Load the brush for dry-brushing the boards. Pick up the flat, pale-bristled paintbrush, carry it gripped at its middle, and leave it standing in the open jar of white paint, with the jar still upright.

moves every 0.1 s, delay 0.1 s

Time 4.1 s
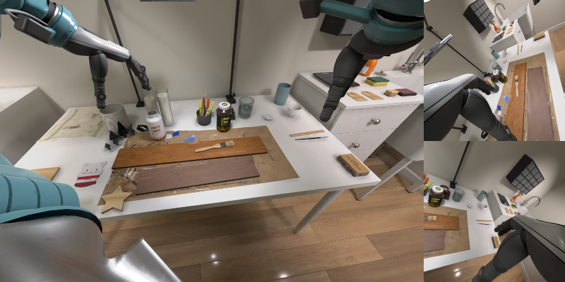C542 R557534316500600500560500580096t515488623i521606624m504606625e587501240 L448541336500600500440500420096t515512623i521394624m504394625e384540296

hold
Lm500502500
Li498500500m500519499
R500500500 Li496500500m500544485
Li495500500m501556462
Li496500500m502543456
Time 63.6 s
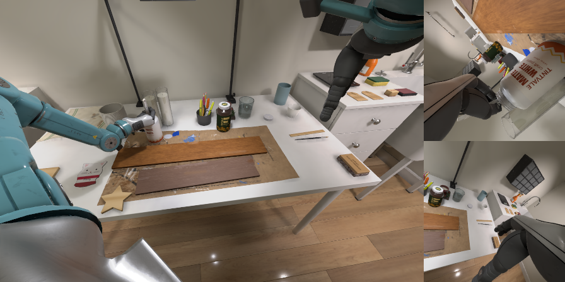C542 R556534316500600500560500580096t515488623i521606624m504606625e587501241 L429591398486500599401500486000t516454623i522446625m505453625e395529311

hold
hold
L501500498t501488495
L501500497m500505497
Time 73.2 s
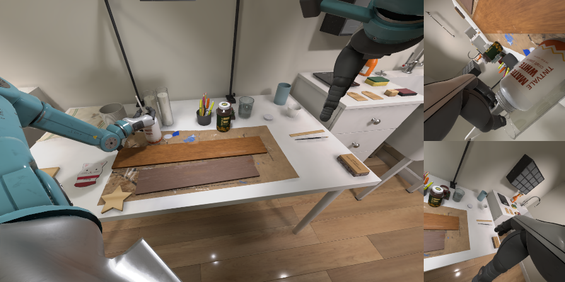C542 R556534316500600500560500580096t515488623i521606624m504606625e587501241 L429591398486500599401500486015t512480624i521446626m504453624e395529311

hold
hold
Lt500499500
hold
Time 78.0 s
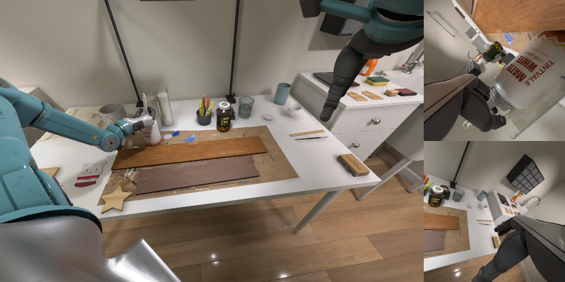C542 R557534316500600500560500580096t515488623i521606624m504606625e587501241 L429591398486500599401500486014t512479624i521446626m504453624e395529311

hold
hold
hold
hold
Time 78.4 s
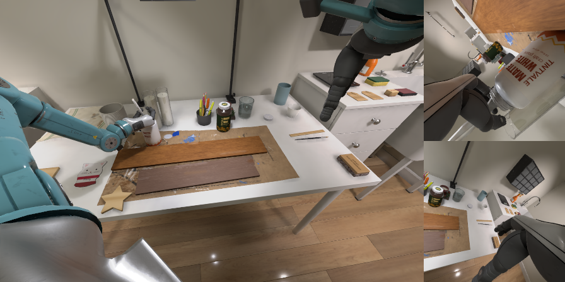C542 R557534316500600500560500580096t515488623i521606624m504606625e587501241 L429591398486500599401500486014t512479624i521446626m504453624e395529311

hold
hold
hold
hold
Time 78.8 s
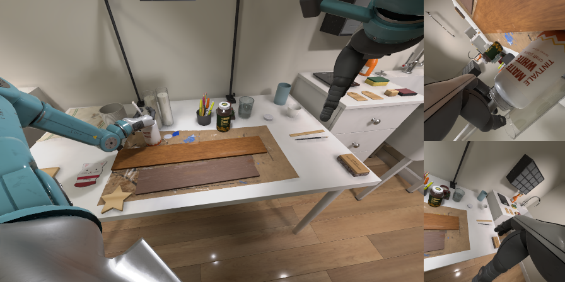C542 R557534316500600500560500580096t515488623i521606624m504606625e587501241 L429591398486500599401500486014t512479624i521446626m504453624e395529311

hold
Lt503489500i500493500m500490501
Lt503495500i500486500m500485500
Lt503502500i500485500m500481501
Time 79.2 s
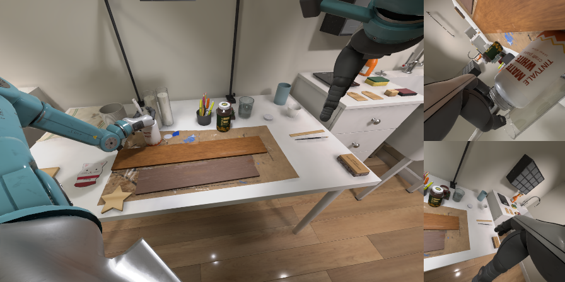C542 R557534316500600500560500580096t515488623i521606624m504606625e587501241 L429591398486500599401500486014t512477624i521445626m504452624e395529311

Lt501511500i500482500m500481500
Lm500485501
Lm500489500
hold
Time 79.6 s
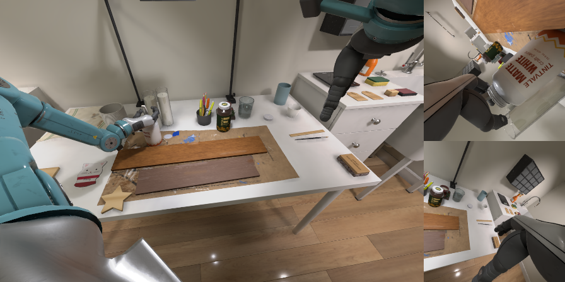C542 R557534316500600500560500580096t515488623i521606624m504606625e588501241 L429591398486500599401500486039t515481625i521426626m504429625e395529311

hold
hold
hold
hold
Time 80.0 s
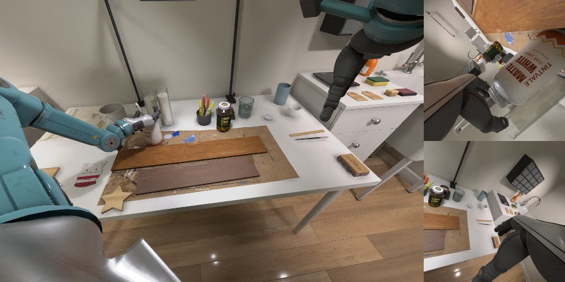C542 R557534316500600500560500580096t515488623i521606624m504606625e588501241 L429591398486500599401500486045t515484624i521423626m504423625e395529311

L500500501501494500500
L499500501501488500500
L499500501500486500500
L499499501500485500500
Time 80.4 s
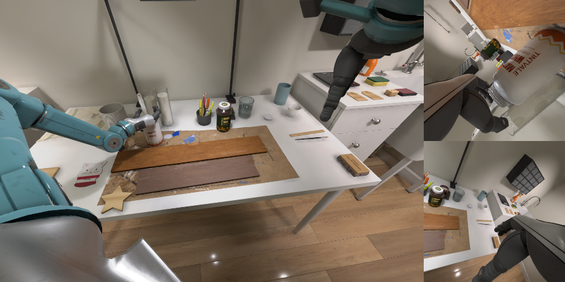C542 R557534316500600500560500580096t515488623i521606624m504606625e588501241 L428591398478500598402500478045t515484624i521423626m504423625e394530310

L499500501500485500500
L499501501500485500500
L498500501500485500500
L499500501500485500500
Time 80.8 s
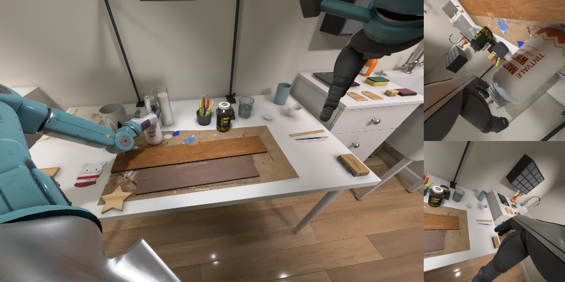C542 R557534316500600500560500580096t515488623i521606624m504606625e587501241 L427591398457500590410500457045t515484624i521423626m504423625e394534310

L503500502500490500500
L507500502
L508500502
L509500503
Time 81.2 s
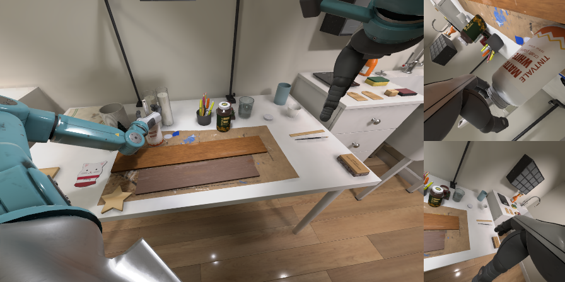C542 R556534316500600500560500580096t515488623i521606624m504606625e587501241 L427591399444500583417500444045t515484624i521423626m504423625e393542309

L509500503
L509499503
L510500503
L509500503
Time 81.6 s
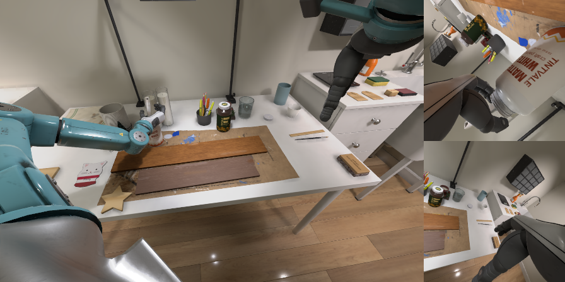C542 R557534316500600500560500580096t515488623i521606624m504606625e588501241 L431591400445500583417500445046t515484624i521423626m504423625e393546309

L506500502
hold
hold
hold
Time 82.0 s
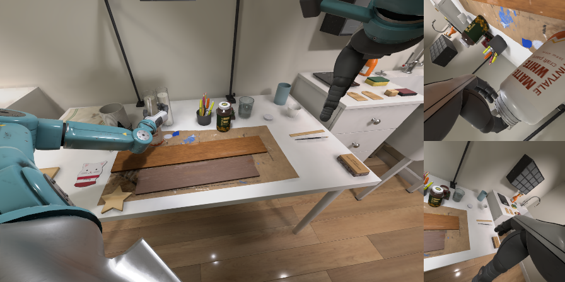C542 R557534316500600500560500580096t515488623i521606624m504606625e587501241 L434591401445500583417500445046t515484625i521423626m504423625e394549309

hold
hold
hold
L503500500
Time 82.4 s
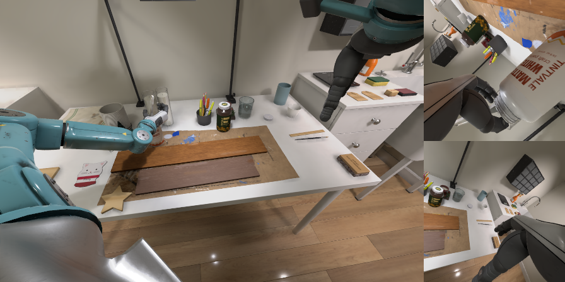C542 R557534316500600500560500580096t515488623i521606624m504606625e588501241 L434591401445500583417500445046t515484625i521423626m504423625e394549309

L506500501
L508500502
L508500502500501500500
hold
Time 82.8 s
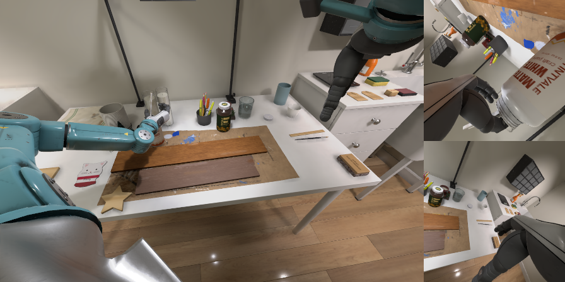C542 R556534316500600500560500580096t515488623i521606624m504606625e587501241 L436591401445500583417500445046t515484625i521423626m504423625e394552309

hold
hold
hold
hold
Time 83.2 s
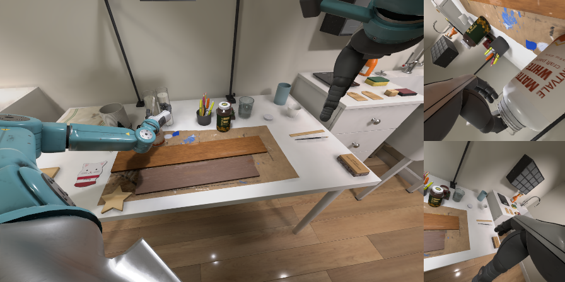C542 R557534316500600500560500580096t515488623i521606624m504606625e587501241 L437591401446500584416500446046t515484625i521423626m504423625e394552309

hold
hold
hold
hold
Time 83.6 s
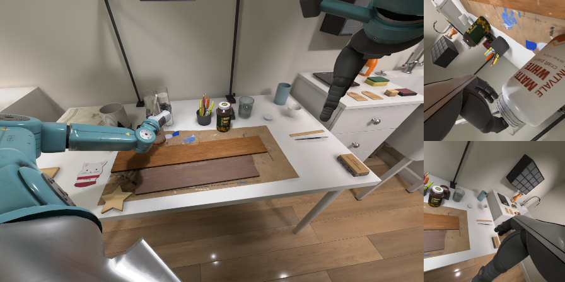C542 R557534316500600500560500580096t515488623i521606624m504606625e588501241 L437591401446500584416500446046t515484625i521423626m504423625e394552309

hold
hold
hold
hold
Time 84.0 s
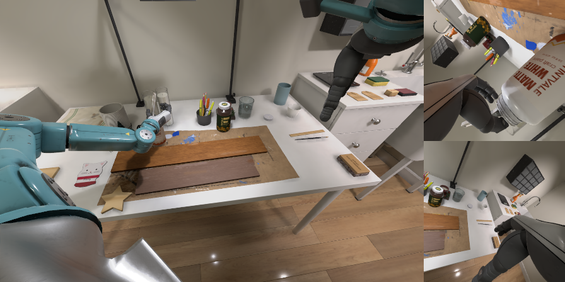C542 R557534316500600500560500580096t515488623i521606624m504606625e587501241 L437591401446500584416500446046t515484625i521423626m504423625e394552309

hold
L504501502
L507501504499499500500
L508500505
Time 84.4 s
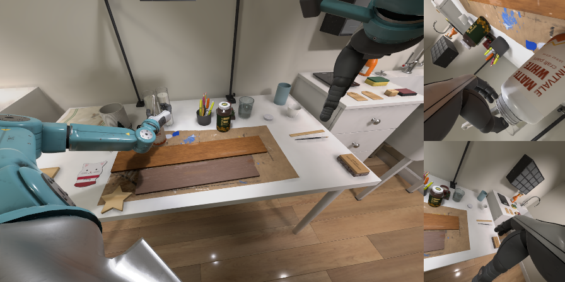C542 R557534316500600500560500580096t515488623i521606624m504606625e588501241 L437591402446500584416500446046t515484625i521423626m504423625e395553309

L507500505
hold
hold
hold
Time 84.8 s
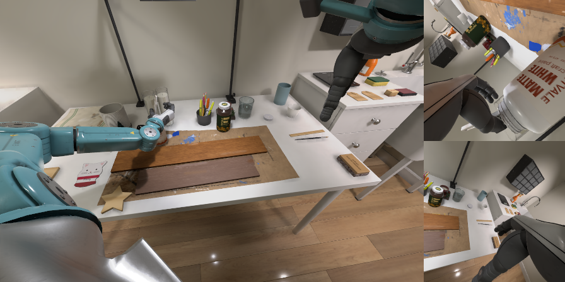C542 R557534316500600500560500580096t515488623i521606624m504606625e587501241 L440592403445500583417500445046t515484625i521423626m504423625e396557309

hold
hold
L501500500
hold
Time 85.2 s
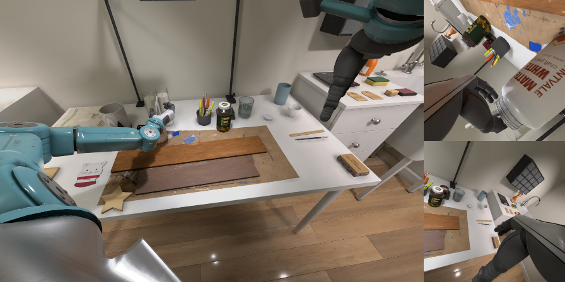C542 R557534316500600500560500580096t515488623i521606624m504606625e588501241 L440592403445500583417500445046t515484625i521423626m504423625e396557309

hold
hold
hold
hold
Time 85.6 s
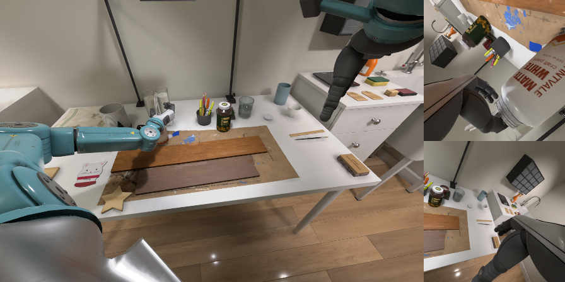C542 R556534316500600500560500580096t515488623i521606624m504606625e587501241 L440592403445500583417500445046t515484625i521423626m504423625e396557309

hold
hold
L503500501
L507500503
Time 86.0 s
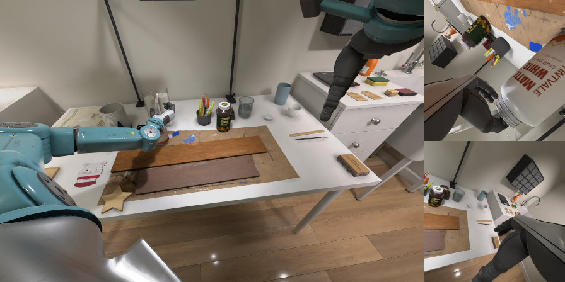C542 R557534316500600500560500580096t515488623i521606624m504606625e587501241 L440592403445500583417500445046t515484625i521423626m504423625e396557309

L509500504
L509500503
L506499502
L502500501500501500500
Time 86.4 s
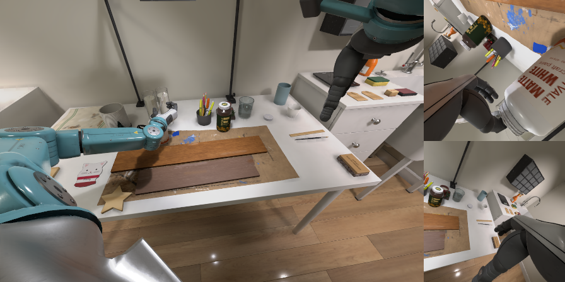C542 R556534316500600500560500580096t515488623i521606624m504606625e587501241 L443591405445500583417500445046t515484625i521423626m504423625e398561309

L500500500
Lt501499500
hold
hold
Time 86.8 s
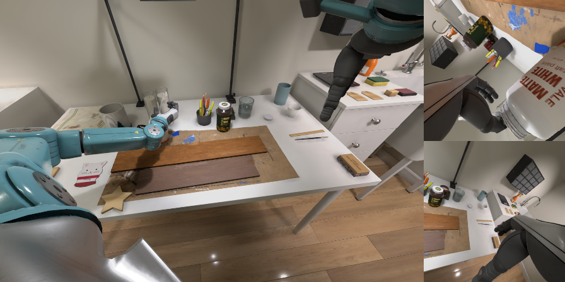C542 R557534316500600500560500580096t515488623i521606624m504606625e588501241 L444591405445500584416500445046t515484625i521423626m504423625e398561309

hold
hold
hold
hold
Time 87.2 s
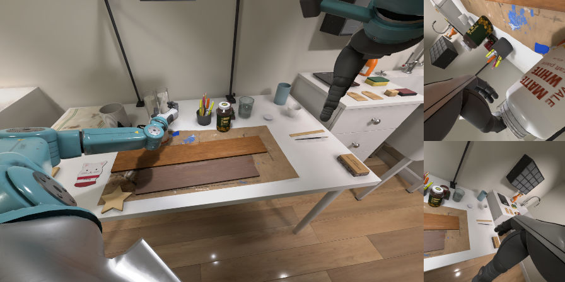C542 R557534316500600500560500580096t515488623i521606624m504606625e588501241 L444591405445500584416500445045t515483624i521423626m504423625e398561309

hold
hold
hold
hold
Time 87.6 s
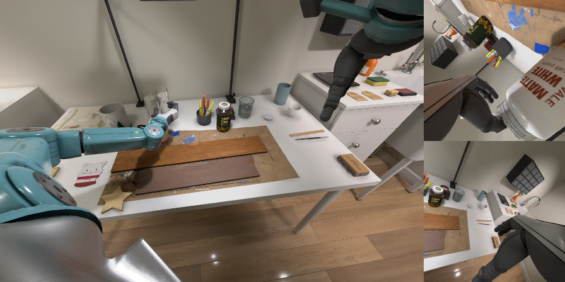C542 R557534316500600500560500580096t515488623i521606624m504606625e588501241 L444591405445500584416500445045t515483624i521423626m504423625e398561309

hold
hold
hold
hold
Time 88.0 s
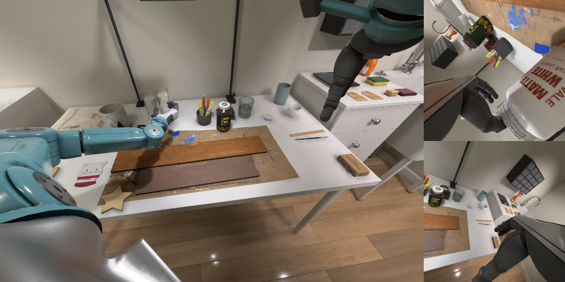C542 R557534316500600500560500580096t515488623i521606624m504606625e588501241 L444591405445500584416500445045t515483624i521423626m504423625e398561309

hold
hold
hold
hold
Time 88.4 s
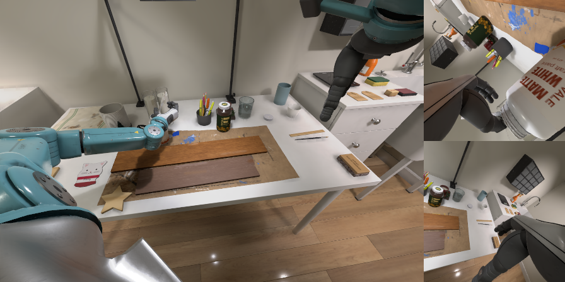C542 R557534316500600500560500580096t515488623i521606624m504606625e588501241 L444591405445500584416500445045t515483624i521423626m504423625e398561309

hold
hold
hold
hold
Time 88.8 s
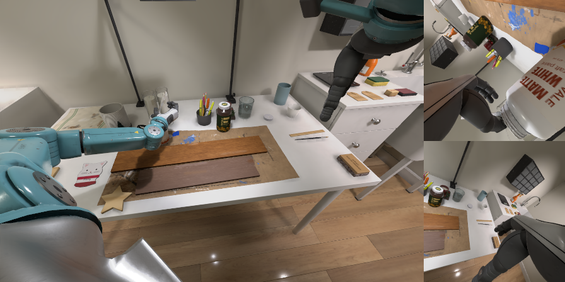C542 R557534316500600500560500580096t515488623i521606624m504606625e588501241 L444591405445500584416500445045t515483624i521423626m504423625e398561309

hold
hold
hold
hold
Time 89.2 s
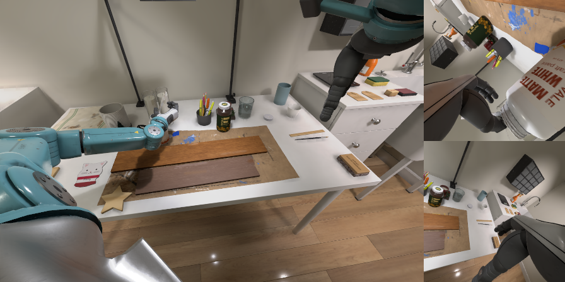C542 R557534316500600500560500580096t515488623i521606624m504606625e588501241 L444591405445500584416500445045t515483624i521423626m504423625e398561309

hold
hold
hold
hold
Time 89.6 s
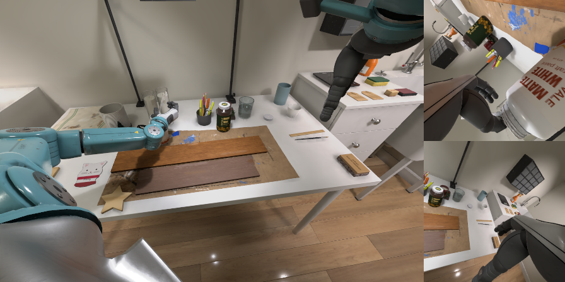C542 R557534316500600500560500580096t515488623i521606624m504606625e588501241 L444591405445500584416500445045t515483624i521423626m504423625e398561309

hold
hold
hold
hold
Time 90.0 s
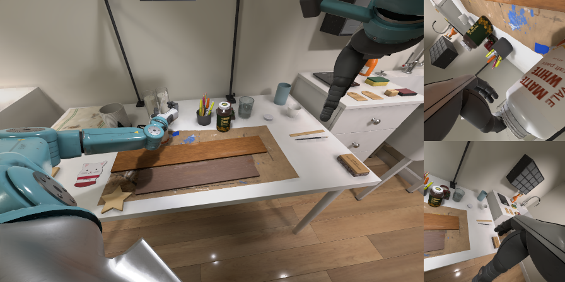C542 R557534316500600500560500580096t515488623i521606624m504606625e588501241 L444591405445500584416500445045t515483624i521423626m504423625e398561309

hold
hold
hold
hold
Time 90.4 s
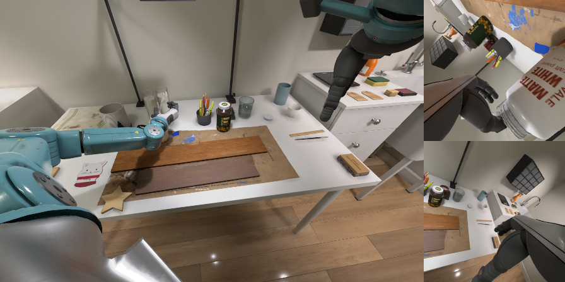C542 R557534316500600500560500580096t515488623i521606624m504606625e588501241 L444591405445500584416500445045t515483624i521423626m504423625e398561309

hold
hold
hold
hold
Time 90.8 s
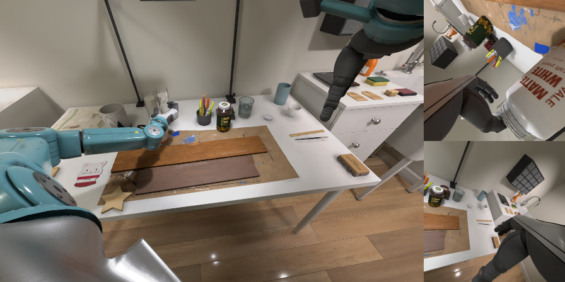C542 R557534316500600500560500580096t515488623i521606624m504606625e588501241 L444591405445500584416500445045t515483624i521423626m504423625e398561309

hold
hold
hold
hold
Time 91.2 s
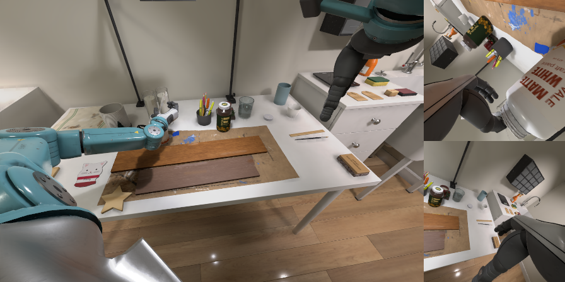C542 R557534316500600500560500580096t515488623i521606624m504606625e588501241 L444591405445500584416500445045t515483624i521423626m504423625e398561309

hold
hold
hold
hold
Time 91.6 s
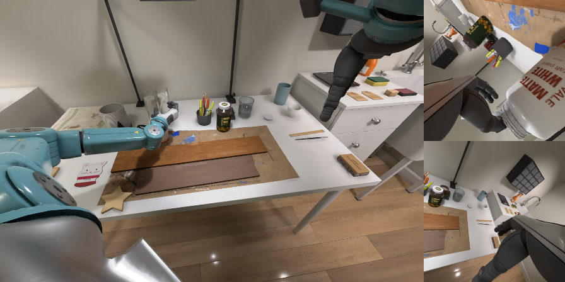C542 R557534316500600500560500580096t515488623i521606624m504606625e588501241 L444591405445500584416500445045t515483624i521423626m504423625e398561309

hold
hold
hold
hold
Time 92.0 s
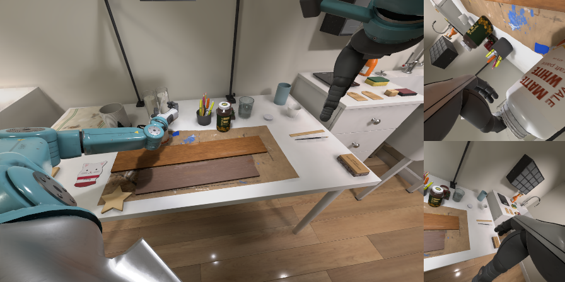C542 R557534316500600500560500580096t515488623i521606624m504606625e588501241 L444591405445500584416500445045t515483624i521423626m504423625e398561309

hold
hold
hold
hold
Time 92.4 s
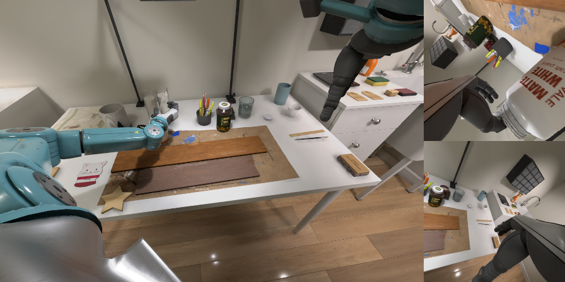C542 R557534316500600500560500580096t515488623i521606624m504606625e588501241 L444591405445500584416500445045t515483624i521423626m504423625e398561309

hold
hold
hold
hold
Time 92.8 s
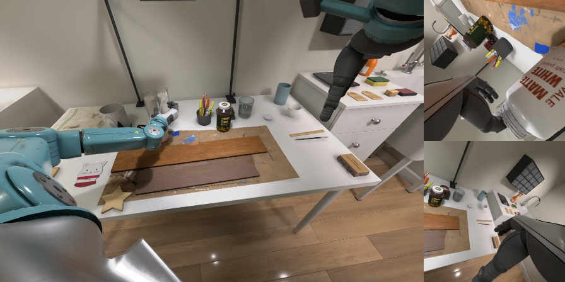C542 R557534316500600500560500580096t515488623i521606624m504606625e588501241 L444591405445500584416500445045t515483624i521423626m504423625e398561309

hold
hold
L499500500
hold
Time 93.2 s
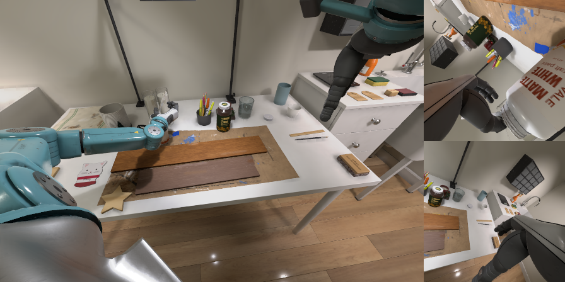C542 R557534316500600500560500580096t515488623i521606624m504606625e588501241 L444591405445500584416500445045t515483624i521423626m504423625e398561309

L499500500
hold
L499500499
hold
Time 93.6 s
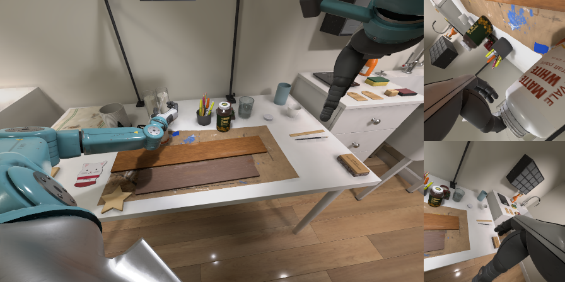C542 R557534316500600500560500580096t515488623i521606624m504606625e587501241 L444591405445500584416500445045t515483625i521423626m504423625e398561309

L499500500
L499500500
L499500500
L499500500
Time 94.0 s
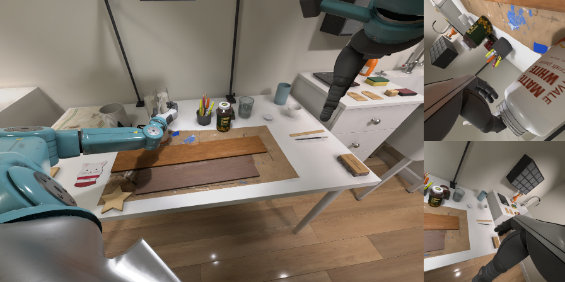C542 R557534316500600500560500580096t515488623i521606624m504606625e587501241 L443591405445500584416500445045t515483625i521423626m504423625e398560309

L499500500
L498500499
hold
L498500500
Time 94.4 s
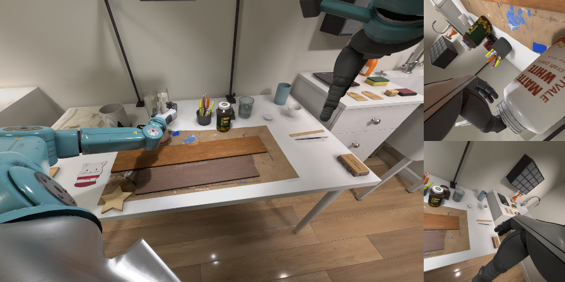C542 R557534316500600500560500580096t515488623i521606624m504606625e588501241 L443592404445500584416500445045t515483625i521423626m504423625e397560309

L498500500
hold
hold
hold
